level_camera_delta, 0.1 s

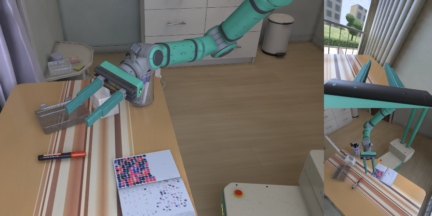R -190 430 585, -56 16 -82, -83 -21 52, 52. Camera 648, 1 58 82, 100 -1 0

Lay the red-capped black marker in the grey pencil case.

R470524519501522484497
